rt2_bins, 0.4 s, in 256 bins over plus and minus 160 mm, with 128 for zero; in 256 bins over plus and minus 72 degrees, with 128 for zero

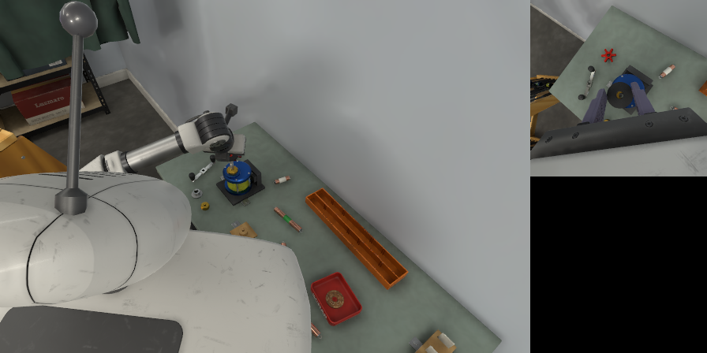R 702 0 173, 56 1 -83, 0 -100 -1, 44. Camera 28 -186 826, 67 8 -74, 11 -99 -1

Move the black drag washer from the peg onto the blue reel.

0 128 128 125 128 128 128 182
